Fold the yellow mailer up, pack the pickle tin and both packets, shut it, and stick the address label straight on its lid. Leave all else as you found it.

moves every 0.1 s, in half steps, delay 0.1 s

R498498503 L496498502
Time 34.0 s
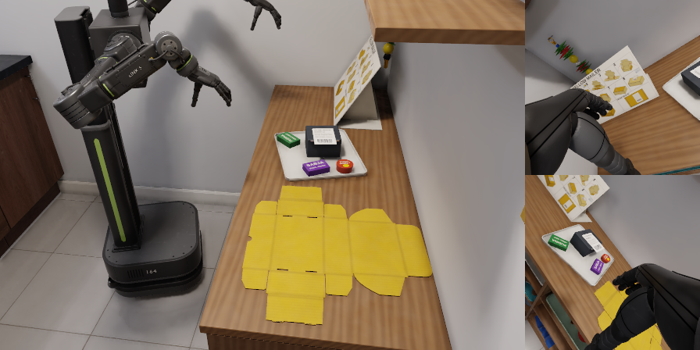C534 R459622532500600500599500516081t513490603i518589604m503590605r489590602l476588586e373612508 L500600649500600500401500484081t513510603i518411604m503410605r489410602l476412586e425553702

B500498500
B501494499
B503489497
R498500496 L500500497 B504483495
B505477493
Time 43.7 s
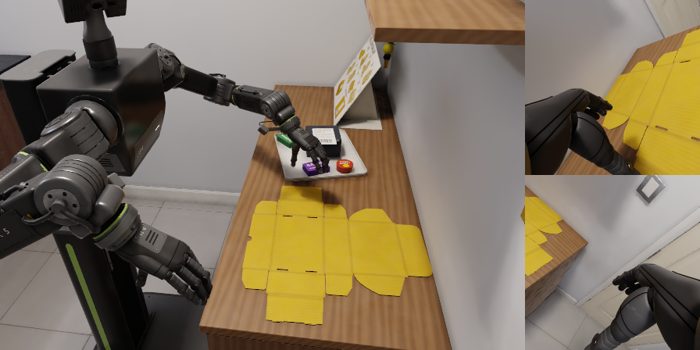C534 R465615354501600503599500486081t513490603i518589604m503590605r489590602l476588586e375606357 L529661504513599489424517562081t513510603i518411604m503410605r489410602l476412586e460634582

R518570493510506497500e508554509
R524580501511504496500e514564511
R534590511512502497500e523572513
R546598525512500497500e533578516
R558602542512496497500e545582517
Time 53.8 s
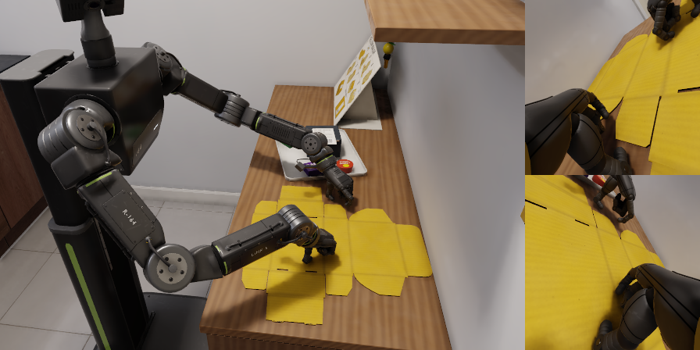C534 R532696449502600499578499563025t513513590i513566591m505536562r492534556l482533550e450650397 L555694501513598485437520575028t513489590i513432591m505464562r492466556l482467550e473642559

L502510484
L501506483
L502504484
hold
Ri499500503 L503500492t502500500
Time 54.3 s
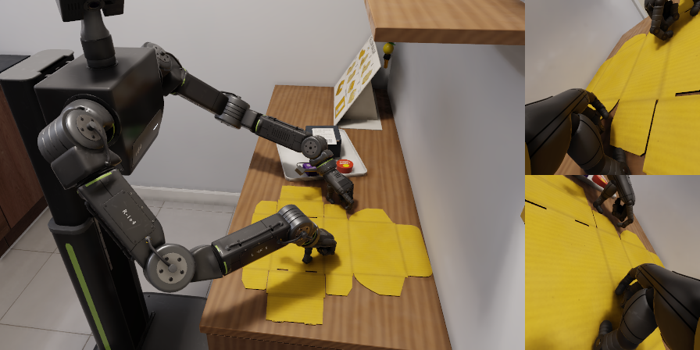C534 R532696449502600499578499563025t513513590i513565591m505536562r492534556l482533550e450650397 L555695499513598486437519575029t511489590i513432591m505464562r492466556l482467550e473642558

L504494495
L502486494
Rt502499502i500501503 L503478492t503499500
L503474490t504499500
L502468484
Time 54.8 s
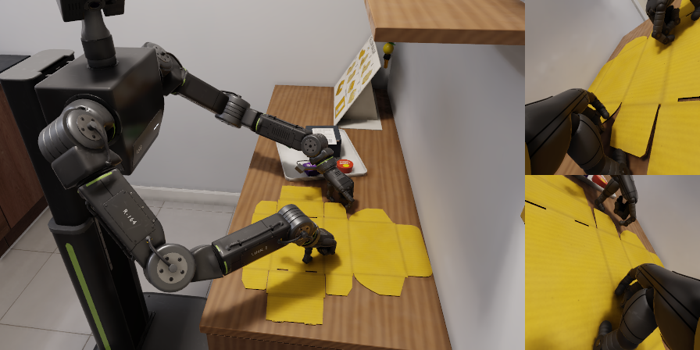C534 R532696449502600499578499563025t513513590i513565591m505536562r492534556l482533550e450650397 L555692498513598486437519575029t511490591i513432591m505464562r492466556l482467550e473641559

Ri500502503 L502464478
Ri499502503 L500462470t504498499
L501464460
Ri499503503 L499468449499500502500t505497499
L498474440t506497499
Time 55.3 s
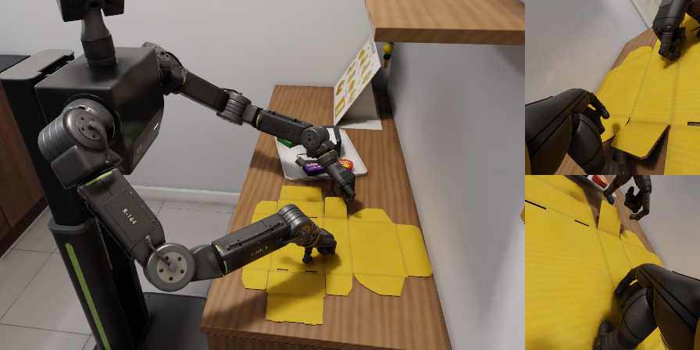C534 R532696449502600499578499563025t513513590i513565591m505536562r492534556l482533550e450650397 L554683494513598486437519575029t510490591i513432591m505464562r492466556l482467550e475639559

L499488433t507497499
R497534500 L498502428t507498499
L498522430
R498536499 L497536435t502502500
L500544444t500505501
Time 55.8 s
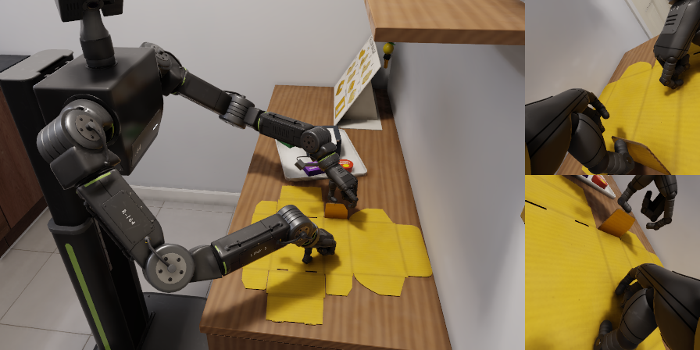C534 R532696449502600500578498563025t513513590i513566591m505536562r492534556l482533550e450650397 L553682480512598486437519575025t518486589i513432591m505464562r492466556l482467550e477641551

L501538450t499504501
R498534499i499503503 L499538459t498504501
L499542466t497503500
L501544476t497502500
L502540484t497501500
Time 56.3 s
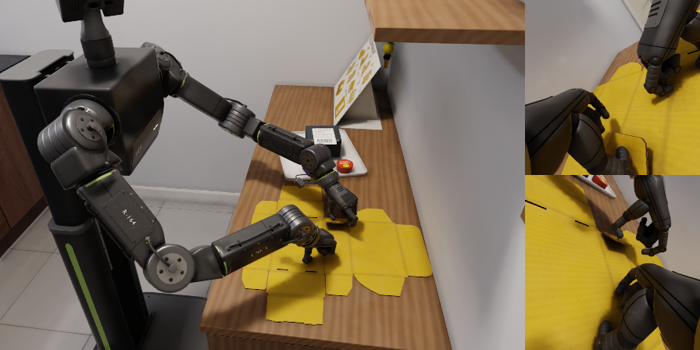C534 R532696449502600500577499563025t513513590i513565591m505536562r492534556l482533550e450650397 L552690472512598485437519575030t515490591i513432591m505464562r492466556l482467550e477643543

L503528490
L504512498t498500500
Ri499504503 L505490506t499499500
L506472515
Rt503499502 L506456528
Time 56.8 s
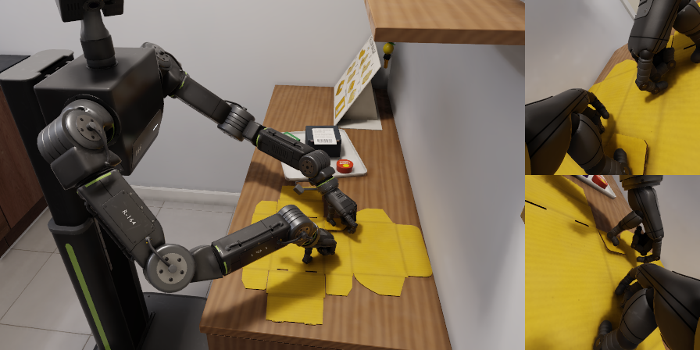C534 R532696449502600500577499563025t513513590i513565591m505536562r492534556l482533550e450650397 L552691471513598485437519575029t512490591i513432591m505464562r492466556l482467550e477644543

L508454539e506480545
L508462549
L510472556t501499500
L510484556
L508490552
